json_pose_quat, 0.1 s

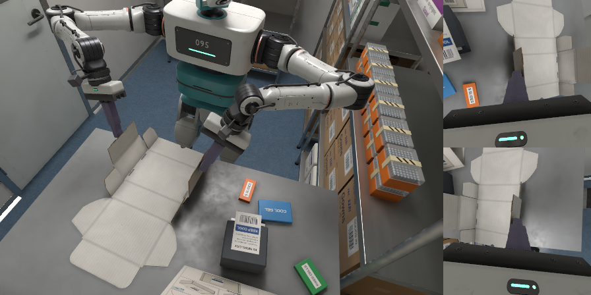R 474 -149 144, 28 31 -91, -5 -94 -34, 0. L 480 158 145, 27 -31 -91, 2 -94 33, 0. Base. Camera 906 330 786, -62 -18 -77, -36 93 7
{"right": {"position": [0.474, -0.149, 0.144], "rotation": [0.166, -0.976, 0.047, -0.135], "gripper": 0.000}, "left": {"position": [0.480, 0.158, 0.145], "rotation": [0.166, 0.976, 0.035, 0.135], "gripper": 0.000}, "base": [0.000, 0.000, 0.000]}

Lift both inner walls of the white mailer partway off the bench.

{"right": {"position": [0.475, -0.101, 0.142], "rotation": [0.168, -0.975, 0.047, -0.136]}, "left": {"position": [0.480, 0.110, 0.143], "rotation": [0.170, 0.976, 0.036, 0.132]}}
